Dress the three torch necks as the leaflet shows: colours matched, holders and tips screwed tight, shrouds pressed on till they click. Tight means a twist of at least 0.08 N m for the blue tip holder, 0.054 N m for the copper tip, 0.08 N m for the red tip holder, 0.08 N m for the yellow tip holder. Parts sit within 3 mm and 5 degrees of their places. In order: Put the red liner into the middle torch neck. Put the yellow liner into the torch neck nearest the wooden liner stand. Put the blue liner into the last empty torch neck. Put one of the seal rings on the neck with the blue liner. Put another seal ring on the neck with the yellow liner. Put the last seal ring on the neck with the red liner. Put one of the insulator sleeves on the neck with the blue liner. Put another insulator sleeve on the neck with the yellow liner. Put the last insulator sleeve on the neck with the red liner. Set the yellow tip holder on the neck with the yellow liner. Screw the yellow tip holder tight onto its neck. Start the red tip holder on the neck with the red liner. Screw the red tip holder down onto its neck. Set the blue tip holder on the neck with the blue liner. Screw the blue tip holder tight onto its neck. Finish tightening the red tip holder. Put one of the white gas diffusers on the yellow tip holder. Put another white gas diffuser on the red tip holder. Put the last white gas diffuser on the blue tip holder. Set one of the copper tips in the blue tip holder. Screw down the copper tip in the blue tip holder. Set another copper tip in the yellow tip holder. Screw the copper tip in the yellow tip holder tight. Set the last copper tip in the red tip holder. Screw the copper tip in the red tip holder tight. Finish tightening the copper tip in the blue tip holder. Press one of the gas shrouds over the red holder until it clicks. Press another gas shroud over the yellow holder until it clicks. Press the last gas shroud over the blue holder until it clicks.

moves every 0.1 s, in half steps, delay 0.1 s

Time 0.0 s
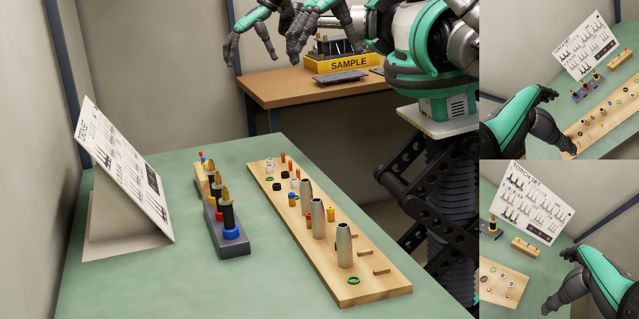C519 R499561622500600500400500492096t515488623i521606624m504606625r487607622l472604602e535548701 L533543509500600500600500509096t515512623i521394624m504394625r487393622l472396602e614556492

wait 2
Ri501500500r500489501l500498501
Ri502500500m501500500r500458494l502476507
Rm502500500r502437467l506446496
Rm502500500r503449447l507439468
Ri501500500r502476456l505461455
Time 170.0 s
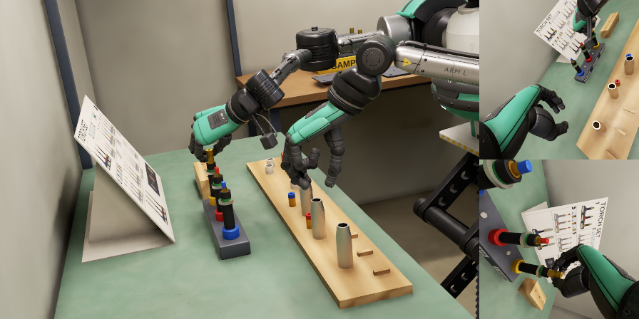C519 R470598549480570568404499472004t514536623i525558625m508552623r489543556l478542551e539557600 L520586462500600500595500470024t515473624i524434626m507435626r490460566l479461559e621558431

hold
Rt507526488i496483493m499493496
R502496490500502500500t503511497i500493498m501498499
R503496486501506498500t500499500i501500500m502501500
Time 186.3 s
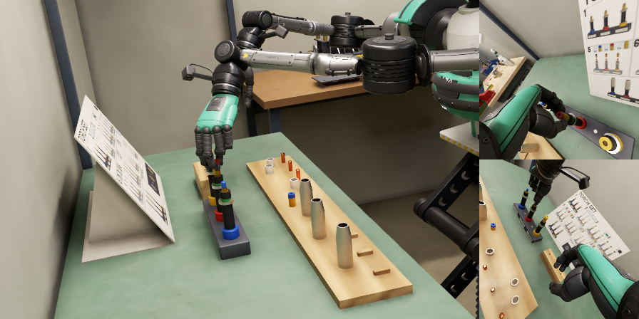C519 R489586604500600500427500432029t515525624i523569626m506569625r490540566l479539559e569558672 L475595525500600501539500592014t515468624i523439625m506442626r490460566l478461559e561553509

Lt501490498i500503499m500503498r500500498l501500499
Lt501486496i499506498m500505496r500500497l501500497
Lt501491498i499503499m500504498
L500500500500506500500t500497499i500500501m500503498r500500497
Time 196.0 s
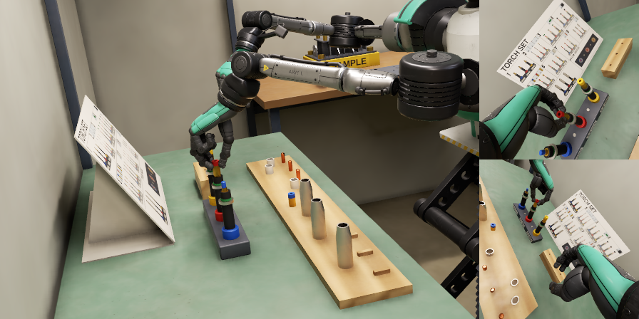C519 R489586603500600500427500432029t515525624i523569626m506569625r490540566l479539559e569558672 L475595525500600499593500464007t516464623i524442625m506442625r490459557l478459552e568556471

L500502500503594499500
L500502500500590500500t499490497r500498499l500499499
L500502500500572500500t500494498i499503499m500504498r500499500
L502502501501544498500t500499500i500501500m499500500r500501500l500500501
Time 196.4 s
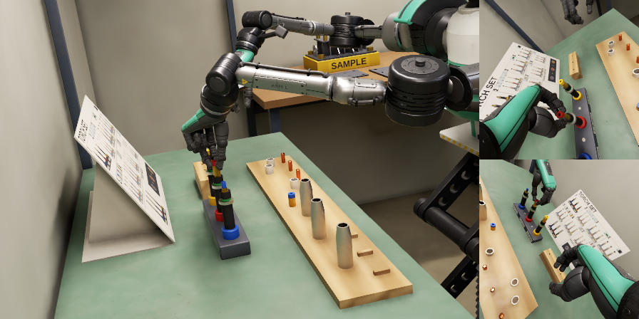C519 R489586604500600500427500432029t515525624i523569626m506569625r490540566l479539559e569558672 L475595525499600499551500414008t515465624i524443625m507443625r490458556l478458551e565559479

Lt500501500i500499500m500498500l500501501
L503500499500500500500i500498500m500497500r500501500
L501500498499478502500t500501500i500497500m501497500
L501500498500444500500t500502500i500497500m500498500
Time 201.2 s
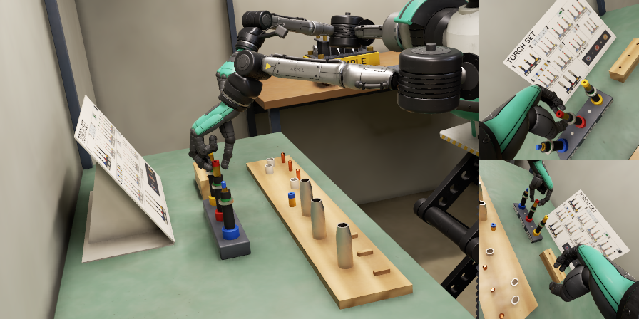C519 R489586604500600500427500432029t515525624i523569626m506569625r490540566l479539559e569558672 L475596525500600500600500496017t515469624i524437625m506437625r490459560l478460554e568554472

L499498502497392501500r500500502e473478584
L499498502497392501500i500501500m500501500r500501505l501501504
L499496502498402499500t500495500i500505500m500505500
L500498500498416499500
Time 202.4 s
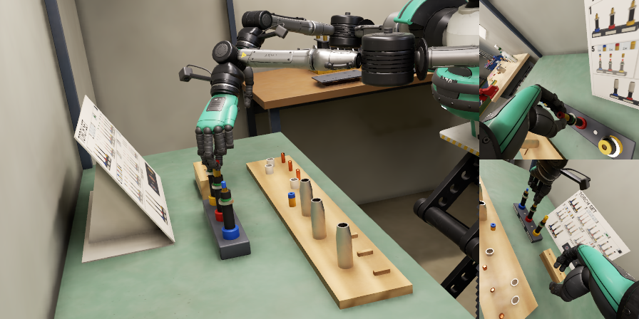C519 R489586604500600500427500432029t515525624i523569626m506569625r490540566l479539559e569558672 L475596526500600500538500593007t514465624i524443626m507443625r490460564l479461557e561551511

L503500499500562500500t501491498i498506498m499505498r500500497l501499498e500490399
L503502499501576498500m499506497l500500498
L502502501501590498500r500500497l500500498
L502502501501602498500t501489497i499508498r500500497l500500498e524504398
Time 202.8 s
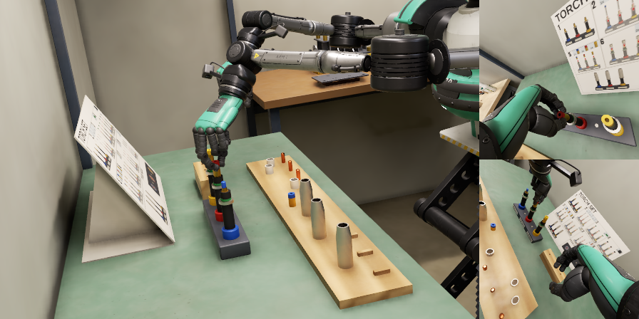C519 R489586603500600500427500432029t515525624i523569626m506569625r490540566l479539559e569558672 L475596525500600499576500565007t515465624i524443626m506444625r490460561l479460555e562550493

L504502500501606498500t501488496i499508497l500499498
L504502500503606499500t501487495i498509496m500506497r500499498l500499498
L502504501503604499500m500507497
L502502501502602501500t500489496i497510496r499499498l500499499e514526469
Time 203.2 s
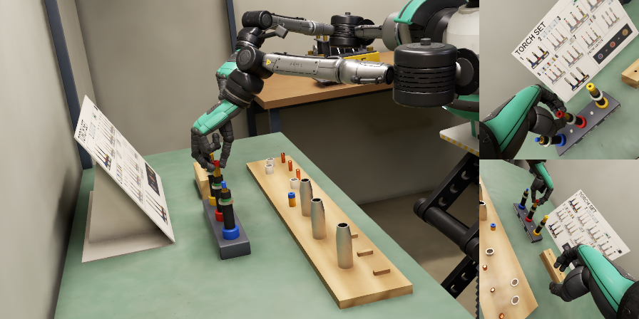C519 R489586603500600500427500432029t515525624i523569626m506569625r490540566l479539559e569558672 L475596525500600499600500496007t515464624i524442626m506443625r491460558l479459552e567552474

L502502501502600501500i498510497r499499499l500499499
L502502501503598499500
L500502500501592498500r500498499
L500502500501588498500i498509497r500499499
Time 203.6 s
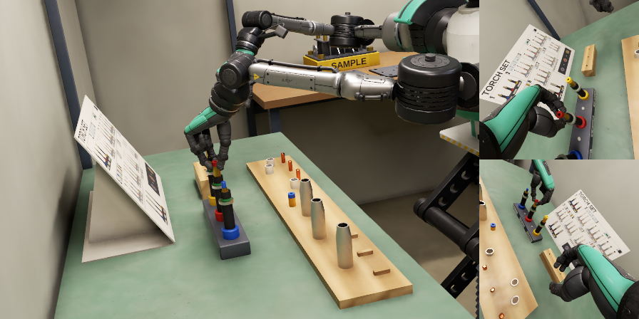C519 R489586604500600500427500432029t515525624i523569626m506569625r490540566l479539559e569558672 L475596525500600499573500431007t513464624i524443626m506443626r490459557l478458551e567557472

L502502501503568499500t501494499i499504499m500503499
L502502501502538501500t500499500i500499500m500499500r500501501
Lt501500500i500498500m500498500
L503502499498498499500t500500499i500497500m500497500
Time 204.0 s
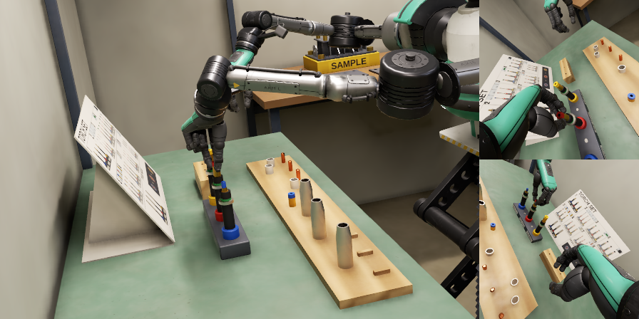C519 R489586604500600500427500432029t515525624i523569626m506569625r490540566l479539559e569558672 L475596525499600500540501408009t513466624i524443626m506442625r490458557l478458551e563558485

L502500501498470499500t500501499i500497500m500497500
L500500500500438500500t500503500i500497500m500497500e524504426
L502500501500418500500t501504500i500497500m500497500
L504500501502408501500t501502500l500500501
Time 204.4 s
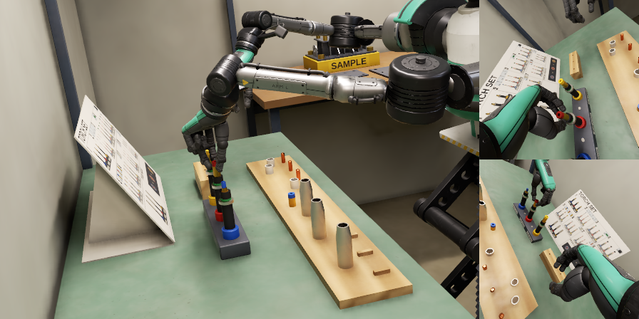C519 R489586604500600500427500432029t515525624i523569626m506569625r490540566l479539559e569558672 L475596525500600499565499424014t513468624i524439626m506439625r490459557l478458551e565558478

L503498503502404501500i500498500r500500502l500501501
L501498503502402501500r500501506l500502505
L500498504500400500500t501500501l500501503e492464521
L499498502500396500500r500500503
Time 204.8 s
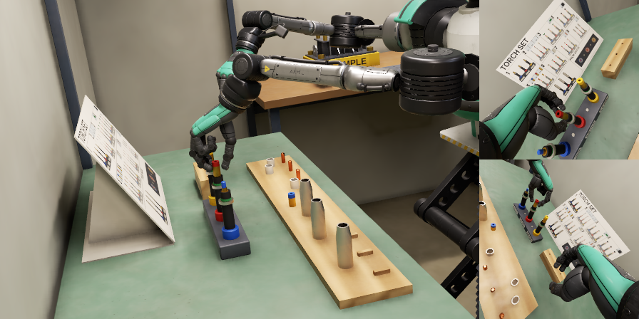C519 R489586604500600500427500432029t515525624i523569626m506569625r490540566l479539559e569558672 L475596525500600500598500483018t514469624i524437626m506437626r490460561l478460554e568554471

L497498501497392501500r500500502l501501503
L497498501497392501500r500500502
L499498502498394499500t500497500i500503500m500503500r500500503l501501504e472492609
L501496503498406499500t500494500i500506500m500505500
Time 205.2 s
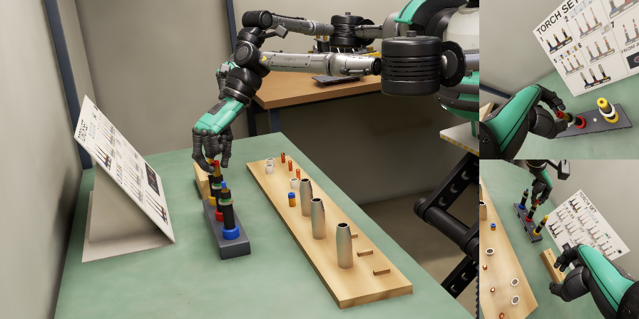C519 R489586604500600500427500432029t515525624i523569626m506569625r490540566l479539559e569558672 L475596525500600500583500555018t515469625i524437626m506437626r490460564l479461558e564550483

L501496503498420499500t500494500i500506500m500505500
L502498501498430499500t500494500i500507500m500506500
L502500501500452500500t501499499i500507499m500501499
L504500501500478500500t502493498i499503499m500502499
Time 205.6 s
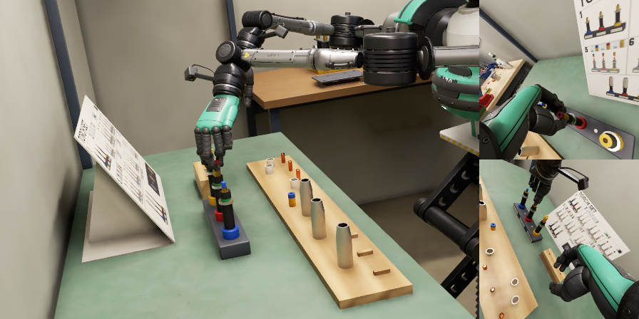C519 R489586604500600500427500432029t515525624i523569626m506569625r490540566l479539559e569558672 L475596526500600500541500591009t514466625i525443626m506442626r490460566l479461559e561550506

Lt502488496i498504498m500505497r500500498l500499498
Lt502486495i498505497m500507497r500500497l501500497
L502500501t501488496m500506497l501500497
L500500500501520498500t501487496i498507497m500507497r500500497l501500497
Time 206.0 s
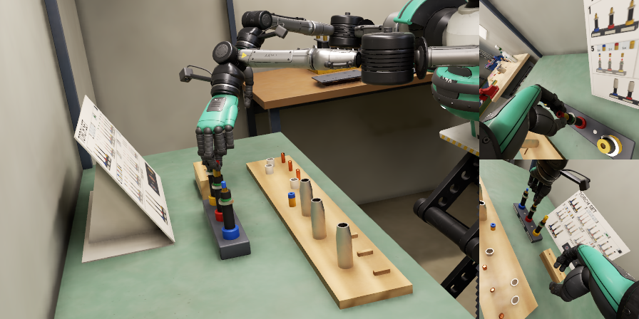C519 R489586604500600500427500432029t515525624i523569626m506569625r490540566l479539559e569558672 L475596526500600500537500593007t515464624i524443626m506441626r490460564l479461557e561551511

L503500499501546498500r500500497e495488417
L503500497500562500500t501491497i498506498m500506497l500500498
L503502497500574500500r500500497l500500498
L503500499501590498500t500489497l500500498
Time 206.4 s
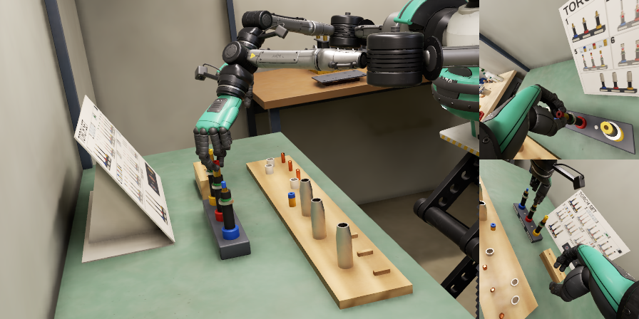C519 R489586604500600500427500432029t515525624i523569626m506569625r490540566l479539559e569558672 L475596526500600499566501576007t515464624i524443625m506442625r490460561l479461554e561549498

L503502499501602498500t500487496i498507498r500499497l500499498e524502398
L503502499503608499500t500486495i498508497m499507497
L503502499503608499500l500499499
L501502498503604499500i498509497r499499499l500499499
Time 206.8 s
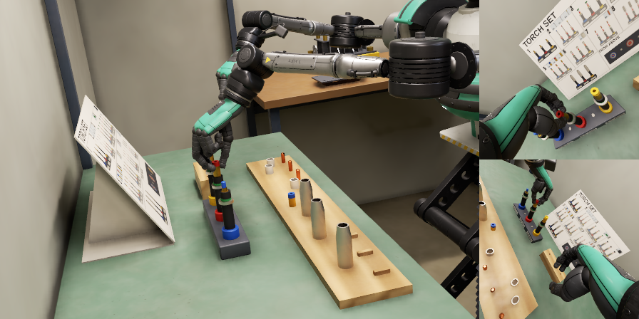C519 R489586604500600500427500432029t515525624i523569626m506569625r490540566l479539559e569558672 L475596526500600499599500512007t515463624i524442626m506441625r490459558l479460552e566550477

L501502498503602499500
L501502498502600501500e500526496
L501502498502596501500r500499499l500499499
L498502499500592500500
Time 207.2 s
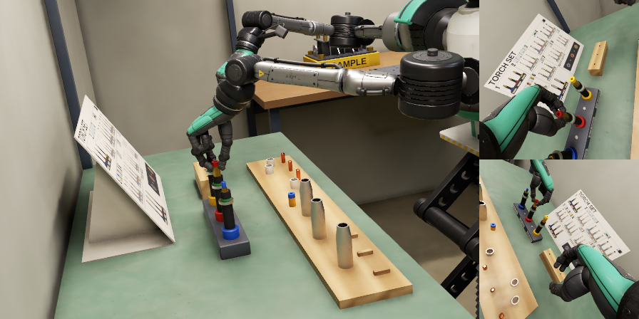C519 R489586604500600500427500432029t515525624i523569626m506569625r490540566l479539559e569558672 L475596525500600499582500443006t515463624i524442626m505441625r490458557l478459551e568555471

L498502499501586498500t500489496i499508497m500507497
L500502500503564499500t500495499i500503499m500503499
L500502500502536501500t500499500i500499500m500499500r500501501l500501501
L500500500500510500500t500500499i500498500m500498500
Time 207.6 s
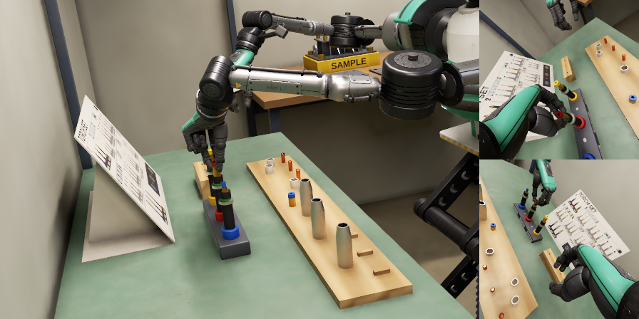C519 R489586604500600500427500432029t515525624i523569626m506569625r490540566l479539559e569558672 L475596525500600500542500409007t515465624i524443625m505442625r490458556l478458551e563558483

L500500500498494499500t500500499i499497500m500497500
L500500500498468499500t500501499i500497500m500497500
L500500500499436502500t500503500i500496500m500496500
L503500499499416502500t500503500i500497500m500498500e530490421
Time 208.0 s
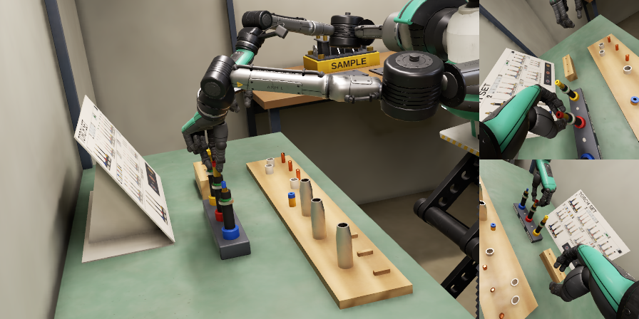C519 R489586604500600500427500432029t515525624i523569626m506569625r490540566l479539559e569558672 L475596525500600499554499416013t515466624i524440626m505439625r490459557l478459552e564558482

L504498501502408501500
L503498503502404501500i500498500r500500502l501501503
L501500503500402500500i500499500m501500500l501501504
L499500502500398500500r500501505l500501503e491464524
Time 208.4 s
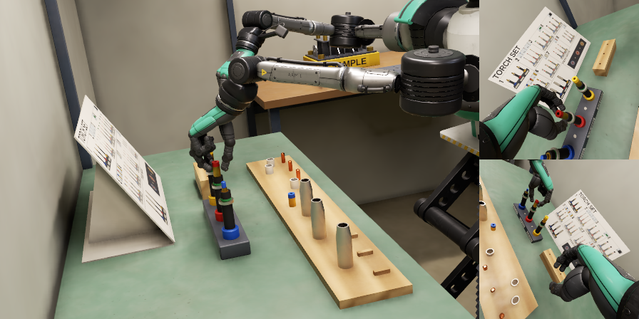C519 R489586603500600500427500432029t515525624i523569626m506569625r490540566l479539559e569558672 L475596525500600499594500467017t515469624i524437625m505437625r490459558l478460553e568554471

L499498502499396502500l501502503
L499496502499394502500l501502503
L499496502500392500500r500500502
L499498502498394499500t500499501i500503500m500502501r500500504l500499503e470492613
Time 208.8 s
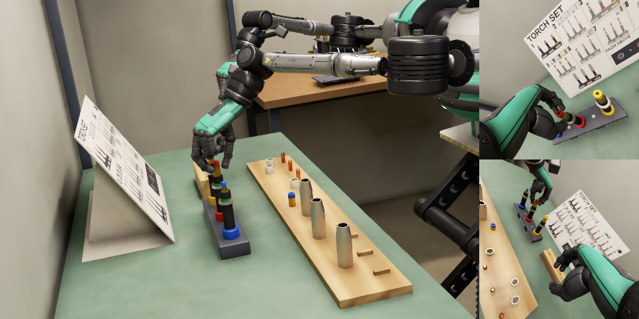C519 R489586604500600500427500432029t515525624i523569626m506569625r490540566l479539559e569558672 L475596525500600500592500540018t515469624i524436625m506437625r490460563l479462557e565549479

L499498502498408499500t500497501i500505500m500504501l500499502
L499496502498422499500t500496500i500505500m500505500
L500498500498432499500t500494500i500506500m500506500
L504500501498454499500t500499500i500506500m500506500
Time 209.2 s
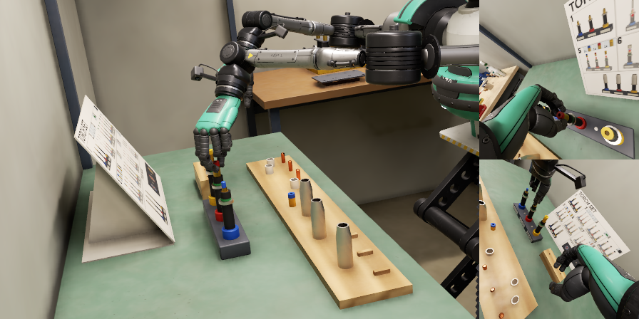C519 R489586604500600500427500432029t515525624i523569626m506569625r490540566l479539559e569558672 L475596525500600500550500587011t514467625i524441626m506441626r490460566l479461559e561549500

Li500506500m500501500
L502500501501496498500t501494498i499503499m500503498r500500499
Lt502488496i498505497m500505496r500500497l500500498
Lt502483494i498507496m500507496l501500497
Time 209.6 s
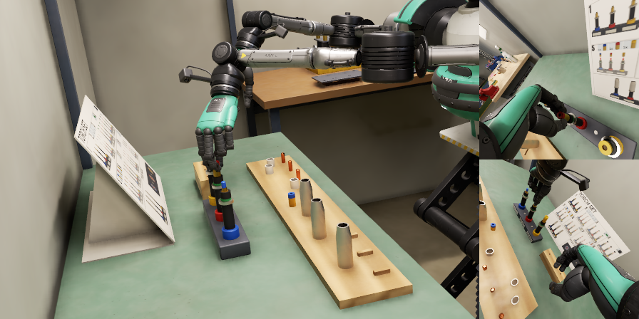C519 R489586603500600500427500432029t515525624i523569626m506569625r490540566l479539559e569558672 L475596525501600500537500593009t514466625i524443626m506443626r490460566l479461559e561550511

L501500503500502500500t502486496i498507497m500505498r500500497
L500500500500522500500t502488496m499505498r500500497l501499497
L502500501500548500500t501490497r500500497
L503500499502564501500t502489496r500500497l500500498e502484394
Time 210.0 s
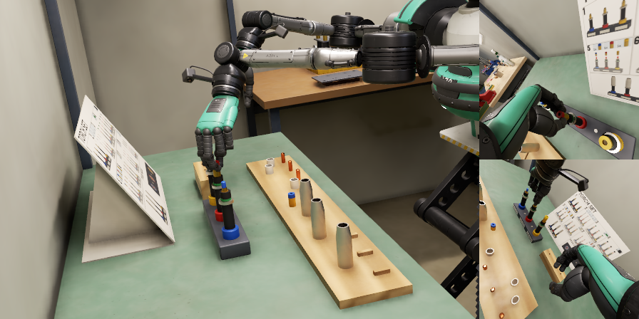C519 R489586604500600500427500432029t515525624i523569626m506569625r490540566l479539559e569558672 L475596526501600500546500589007t515464624i524442626m506443625r490460562l479460556e561550508

L503500499503576499500r500500497l500500498
L503502499503592499500t501488496i499509497l500500498
L502502501503602499500t501487496m500506498r500499497l500499498e526502398
L503500499503606499500m500506497l500499498
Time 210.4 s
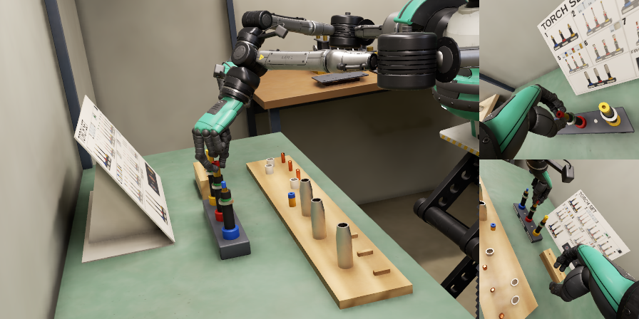C519 R489586604500600500427500432029t515525624i523569626m506569625r490540566l479539559e569558672 L475596525500600500588500547007t515464624i524442626m505444625r490460559l479460553e563548486

L502500501502606501500
L502502501502604501500i497510496r499499499l500499499
L502500501502602501500
L500500500503600499500
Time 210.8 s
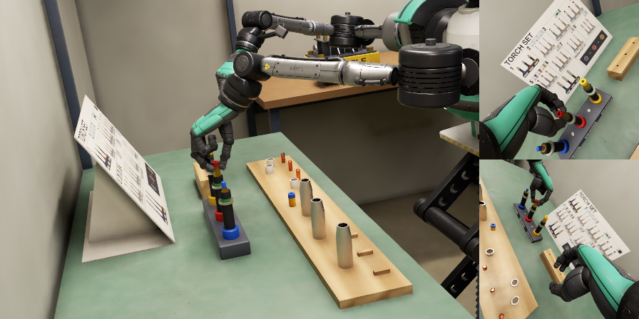C519 R489586603500600500427500432029t515525624i523569626m506569625r490540566l479539559e569558672 L475596525500600499597500474006t515464624i525442626m505443625r490459557l478459551e568552472

L500500500503596499500r500498499
L500500500502590501500
L500500500502584501500t501489496i498508497
L502500501500562500500t501495499i499504499m500502499r500501500
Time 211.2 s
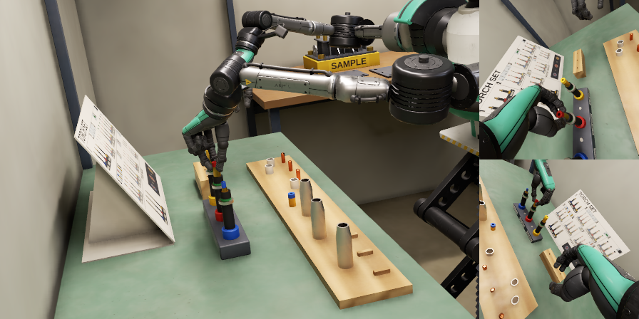C519 R489586604500600500427500432029t515525624i523569626m506569625r490540566l479539559e569558672 L475596525500600500559500419006t514464624i524443625m505444625r490457556l478459551e566558476

L502500501500534500500t501500500i500499500m500499500
L502500501500510500500t500501500
L502500501500496500500t500501500i500498500m500498500
L501500498497468501500t500501500i500497500m500498500e515502450
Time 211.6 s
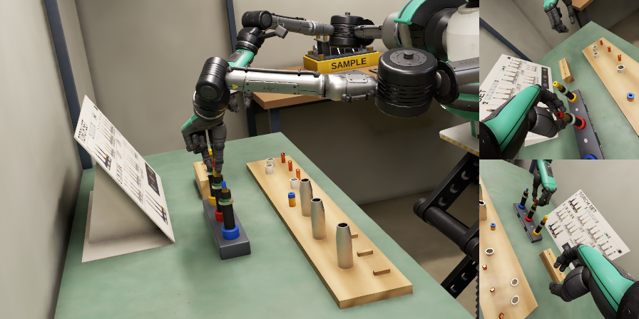C519 R489586604500600500427500432029t515525624i523569626m506569625r490540566l479539559e569558672 L475596525500600501541501409010t514467624i524441626m505442625r490458556l478459551e563557487

L501500498497438501500t500503500i500496500m500496500
L504500500500418500500
L504500501502410501500t501502500i500497500m500497500r500501503l500501502
L501498503502406501500i500499500m501498500r500501504l501503503e514464469
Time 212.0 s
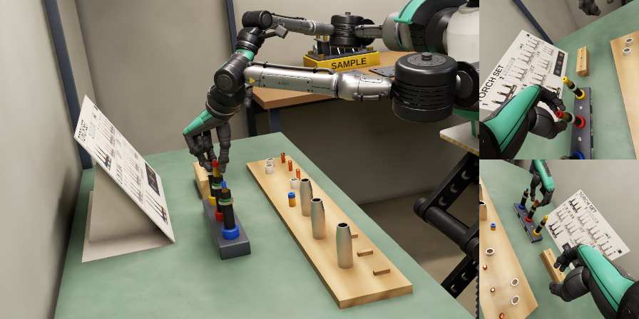C519 R489586603500600500427500432029t515525624i523569626m506569625r490540566l479539559e569558672 L475597525500600500577499436017t514469624i524438626m505438625r490458556l478459551e567557474

L501498503502402501500r500501507l501502505
L501498503500398500500r500501506
L499496502499396502500
L499498502499394502500r500500502l500500502e474476569
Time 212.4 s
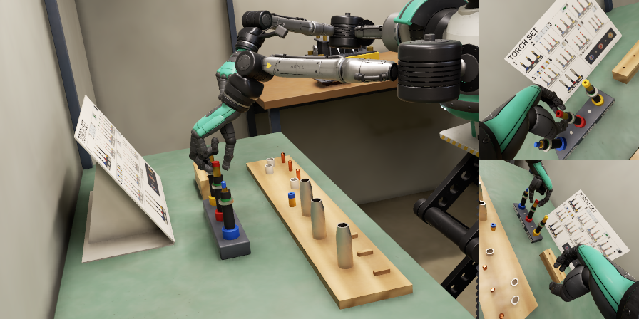C519 R489586604500600500427500432029t515525624i523569626m506569625r490540566l479539559e569558672 L475597525500600500600500501018t515469624i524437625m506437625r490460563l479461556e568550472

L499498502498392499500r500500502
L497496501498392499500t500497500i500503500m500502500l500500503
L499498504498404499500t500495500i500505500m500505500
L499498504498420499500t500495500i500506500
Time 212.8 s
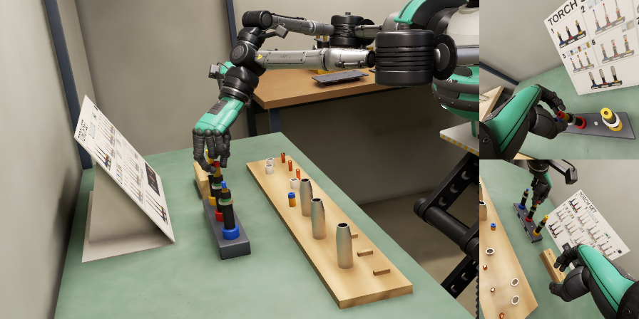C519 R489586604500600500427500432029t515525624i523569626m506569625r490540566l479539559e569558672 L475596525499600500571500570016t515468624i524438626m506438625r490460566l479461559e563547489

L501498503500430500500t500499500i500506500m500505500
L504500501500452500500i500506500m500505500
Li499506500m500500499
Lt501494498i499502498m500503498
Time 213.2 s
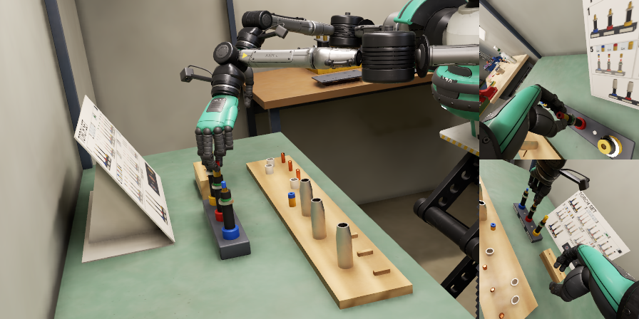C519 R489586604500600500427500432029t515525624i523569626m506569625r490540566l479539559e569558672 L475596526499600500537500593010t514467625i525444626m506442626r490460566l479461560e561550510

Lt501488496i498504497m500505497r500499498l500500498
L504500501501502498500t502483494i498507496m499508497r500500497l501500497
L502500501501522498500t502482494i498509496m499508496
L503500499501548498500t502482494i498511496m499509496r500500497l501499497
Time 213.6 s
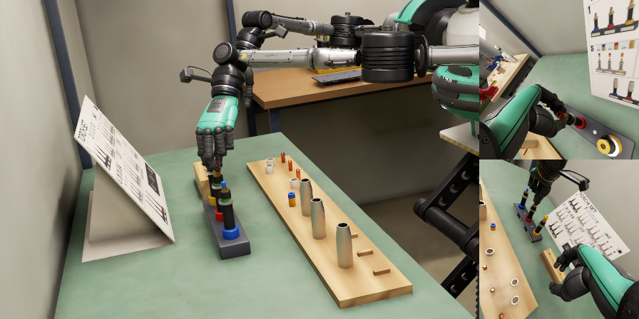C519 R489586604500600500427500432029t515525624i523569626m506569625r490540566l479539559e569558672 L475596526500600500539500592007t515464624i524443625m506442625r490460564l479461557e561550511

L503500497500564500500t501484495i497510497r500500497
L503500497501578498500l500500498
L503500499501590498500t501482493i497511495m500509496r500500497l500500498
L503502499501596498500t501480492i497513495m500510496l500500498
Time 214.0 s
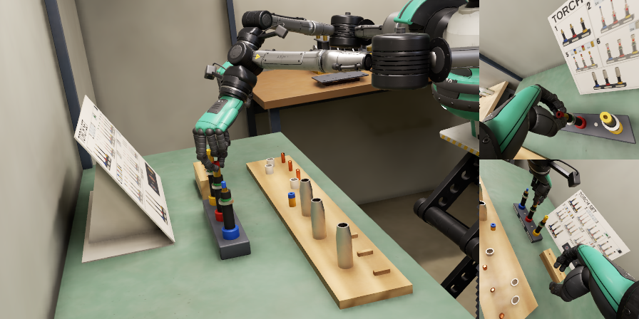C519 R489586604500600500427500432029t515525624i523569626m506569625r490540566l479539559e569558672 L475596526500600499578500562006t516464624i524443626m505443625r490460561l479460555e562549492

L505502498501594498500t500483494i498511496m500508497e524510419
L503502497501566498500t500494498i499504499m500503499r500500501l500500501
L503502499501532498500t500501500i499500500m500500499
L501502498503508499500t500502500i499499500m500499499
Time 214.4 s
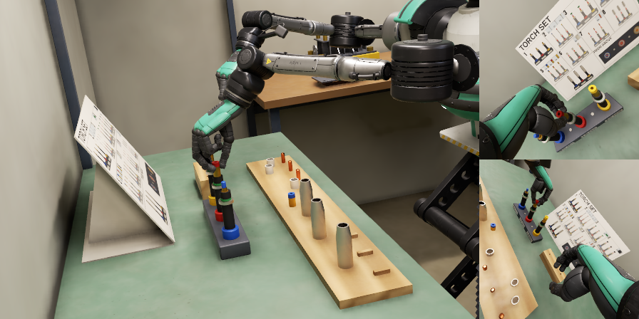C519 R489586603500600500427500432029t515525624i523569626m506569625r490540566l479539559e569558672 L475596525500600499599500512006t516463624i525443626m505442625r490460559l479460554e566550476

L500502500502492501500t500503500i499499499m500499499
L500502500500458500500t500503500i499498500m500498500
L500500500500424500500t500504500i499496500m500496500
L500498500500406500500m500496500e475488583
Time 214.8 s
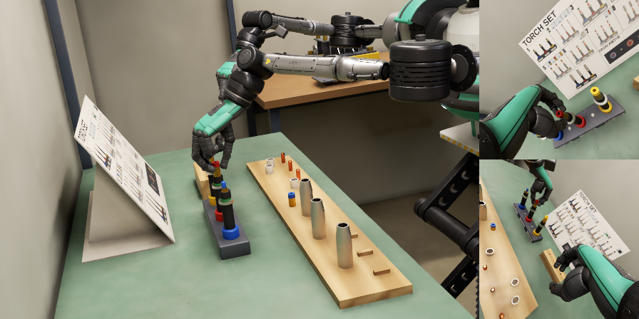C519 R489586603500600500427500432029t515525624i523569626m506569625r490540566l479539559e569558672 L475597525501600500596500530013t516467624i524439626m505439625r490460560l478460554e566551477

L500498500498404499500t499499500i500503499m501501500r500500506l500501505
L499498502498414499500t499496500i500503499m501503500
L499498502497426501500
L500498500497434501500t500497501m500504501
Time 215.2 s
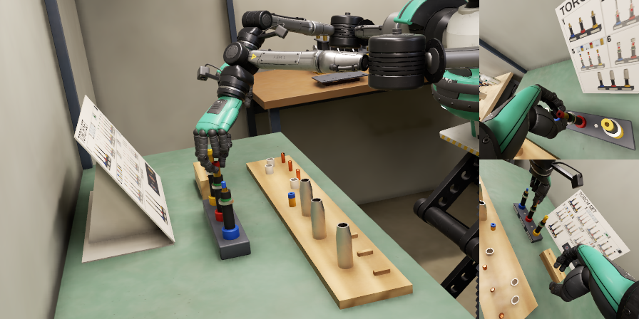C519 R489586604500600500427500432029t515525624i523569626m506569625r490540566l479539559e569558672 L475597526501600500559499581012t515466624i524440626m506439625r490460565l478461559e561550496

L502498501500458500500t500501501m500504501
L502498501500484500500t500501500m500504500
Lt500495499i500502500m500502499
Lt501485495i499507498m500506496r500500498l501499498
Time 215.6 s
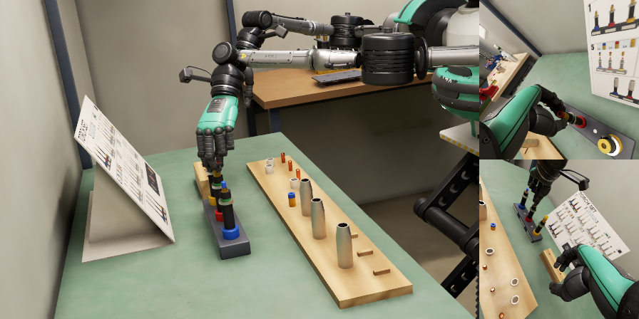C519 R489586604500600500427500432029t515525624i523569626m506569625r490540566l479539559e569558672 L475596526501600501537499593011t515467625i524440625m506442626r490460566l478461559e561551511

L502500501498502499500t502480493i499509497m500508496r500500497
L500500500500522500500l501499497
L501500498500548500500i498509497m499507497r500500497e498488409
L499500497502566501500m499508496r500500497l500500498
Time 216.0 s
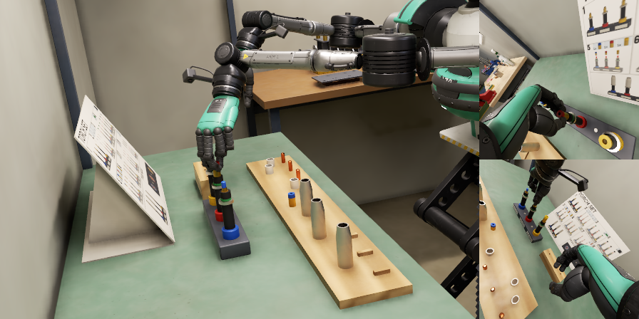C519 R489586604500600500427500432029t515525624i523569626m506569625r490540566l479539559e569558672 L475597526501600500546500589007t515463624i524441625m507443625r491460563l479460557e561551508

L499500497502574501500t503480492i497511496m499509495l500500498
L501498498500576500500t503477491i498512496m500509496r500500497l500500498
L501498498500578500500t503476490i498512495l500499498e518498419
L499498497502572501500i498513495m500509496r499500497l500499498
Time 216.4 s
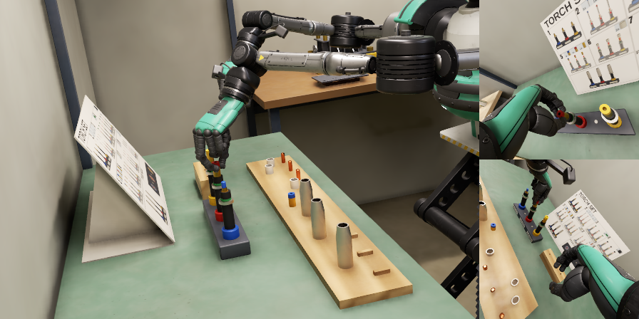C519 R489586604500600500427500432029t515525624i523569626m506569625r490540566l479539559e569558672 L475596525500600499584500554006t515463624i524441625m506444624r491460560l479460554e563550487

L498498499502558501500l500499498
L498498499502538501500
L499498502500518500500r500499499l500499498
L499498502
